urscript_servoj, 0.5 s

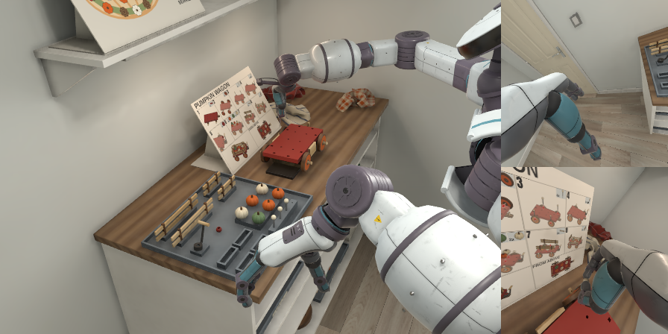R joints 113 48 -92 90 53 -94 101, 838 -365 138, -1 1 -100, 51 -86 -1, 0, tips 24 42 133, 27 69 135, 9 56 78. L joints 127 118 -82 144 69 -85 58, 379 538 269, 1 0 -100, -83 -56 -1, 119, tips 21 14 152, 30 -130 154, 6 -130 154. Torso joints 461. Base. Camera 119 1052 897, 44 -72 -53, -87 -49 -6
servoj([1.9676, 0.8441, -1.5979, 1.5720, 0.9238, -1.6406, 1.7550]) # right
rq_move(254) # right
set_thumb([0.024, 0.042, 0.133]) # right
set_index([0.027, 0.069, 0.135]) # right
set_middle([0.009, 0.056, 0.078]) # right
servoj([2.2109, 2.0652, -1.4360, 2.5100, 1.2117, -1.4864, 1.0103]) # left
rq_move(0) # left
set_thumb([0.021, 0.014, 0.152]) # left
set_index([0.030, -0.130, 0.154]) # left
set_middle([0.006, -0.130, 0.154]) # left
set_torso([0.461])
set_base([0.000, 0.000, 0.0000])

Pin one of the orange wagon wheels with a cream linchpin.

servoj([1.9362, 0.8456, -1.6018, 1.5779, 0.8926, -1.6195, 1.7771]) # right
rq_move(255) # right
set_thumb([0.026, 0.047, 0.132]) # right
set_index([0.028, 0.064, 0.133]) # right
set_base([0.000, 0.000, 0.0001])
